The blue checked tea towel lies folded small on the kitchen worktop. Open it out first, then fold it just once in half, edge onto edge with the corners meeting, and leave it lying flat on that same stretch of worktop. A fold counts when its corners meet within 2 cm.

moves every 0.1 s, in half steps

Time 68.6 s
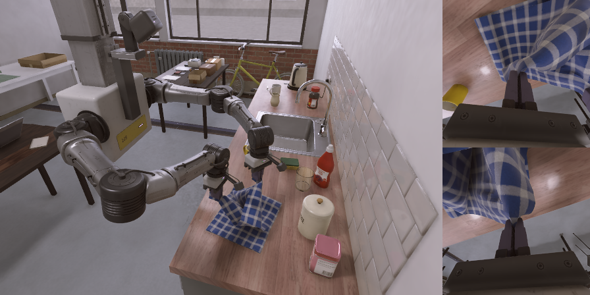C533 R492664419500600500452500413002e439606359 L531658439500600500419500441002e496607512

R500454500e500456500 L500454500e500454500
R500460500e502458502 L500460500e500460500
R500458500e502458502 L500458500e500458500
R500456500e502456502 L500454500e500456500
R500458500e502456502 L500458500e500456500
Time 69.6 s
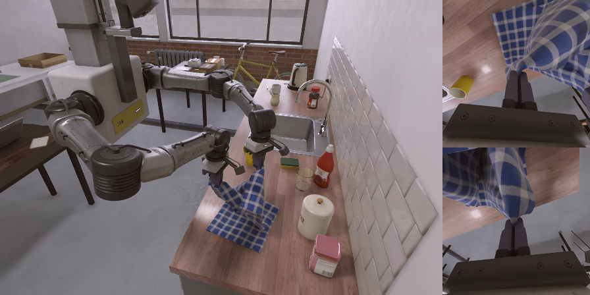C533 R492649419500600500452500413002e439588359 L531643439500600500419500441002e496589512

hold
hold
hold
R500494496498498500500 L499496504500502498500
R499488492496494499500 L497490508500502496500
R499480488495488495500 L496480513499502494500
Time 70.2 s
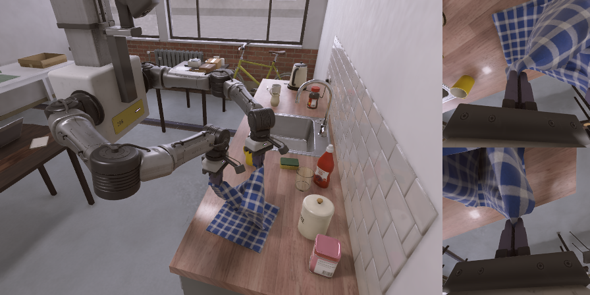C533 R492647418501600498453499412002e439587359 L531642440501600500419501442002e497588514

R500470484493484493500 L494474519499504492500
R501458476491478491500 L491464527499504488500
R500452470489474489500 L488456534498504484500
R498448468487472490500 L486452536496506484500
R500444468484470488500 L486452536496506484500
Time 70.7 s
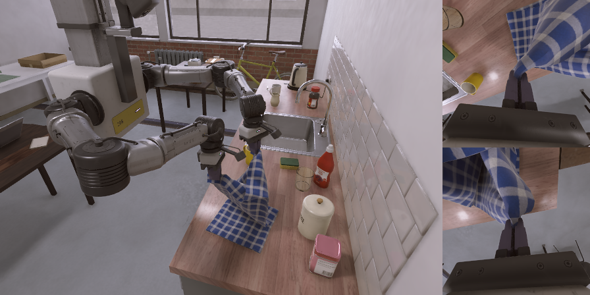C533 R492636412511599491473494404002e434581355 L528631447513599497417510445002e499581527

R500442466484468488500 L487450538498506482500e501458554
R500444466486468488500 L486450536498506482500
R500444466486468488500e465470480 L486448536498506484500
R498444468486470488500e466466484 L487450538498506484500
R500442468486470488500 L486448536498506482500
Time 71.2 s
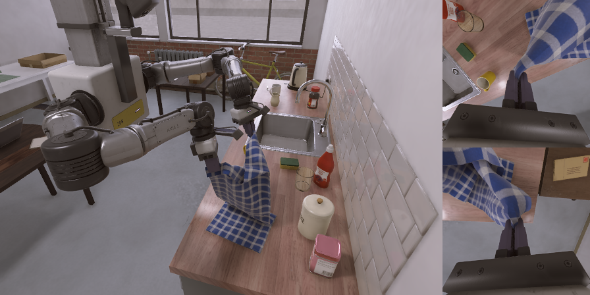C533 R492621402527595483500482402002e425572350 L524618457529595493417522449002e499571541

R498442470486468488500 L486450534498506482500
R499442472486470488500 L486448532498506482500
R499444474484470488500 L488448532498506482500
R499444476484468488500 L488448532498506484500
R497444476486470488500 L487448528498506484500
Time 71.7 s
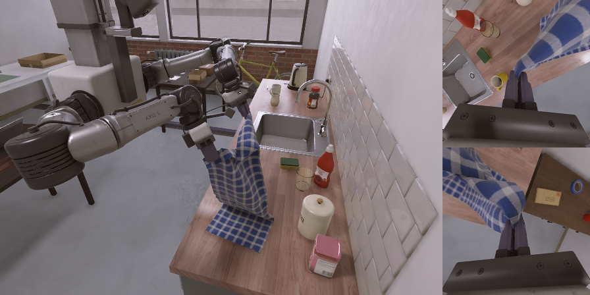C533 R491605395543588481526468409002e415568345 L520603466544589489419534453002e496564553

R497444478486470488500 L487448526496506482500e484468534
R498440482486470488500 L489446524498506482500
R496432480482472486500 L487436526502508480500
R491420479478476485500e465480492 L485424528505512475500
R490412481476480483500e465472496 L485414528509514473500
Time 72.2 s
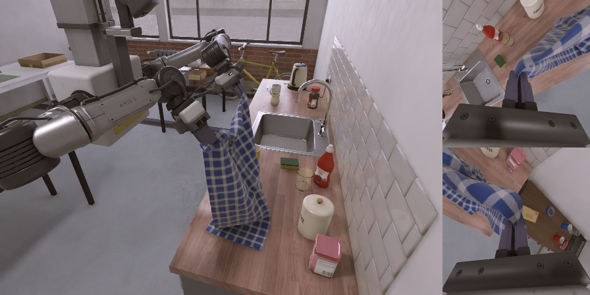C533 R490587389559579481543450425002e405564342 L517586474559579484423549459002e491555562

R488406483476484483500e470470500 L485408526512516470500
R486402488473484481500e474476499 L484404520512516470500
R487402492473484481500e476476501 L486404516512516470500
R485404496473484481500e476474503 L487404512512516470500
R484404498473484481500e478476503 L487404510512516470500
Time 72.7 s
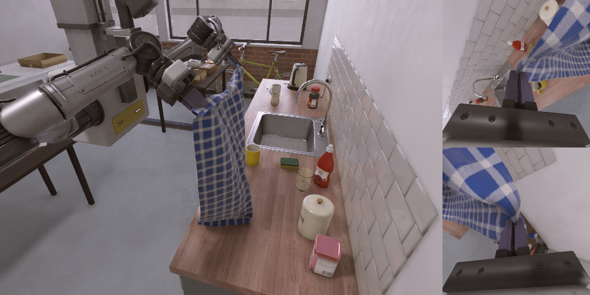C533 R486560386575562475543427447002e397557342 L512561479576562482435573477002e483542568

R484404500475484481500e480478502 L487404508512516470500
R486412500478484483500e482480504 L487410508513514472500
R488424499480486484500 L489424507509512477500
R490440499482490488500 L491440505508510481500
R494458501489494491500 L494460503504508485500
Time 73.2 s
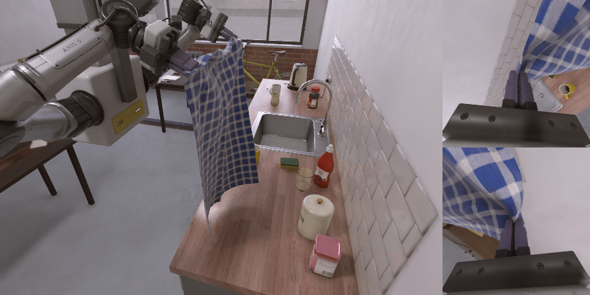C533 R482538386586545475536412469002e393552343 L509538481586545477452588493003e476534571

R496476500493496495500 L496476500503504492500
R498490500 L498488500501502496500
R500496500 L500496500
hold
hold
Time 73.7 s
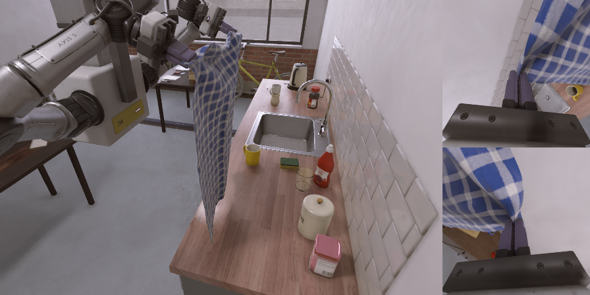C533 R482535386587542475535411472002e393551343 L509535481587542475456589495003e475534572

hold
hold
hold
hold
hold
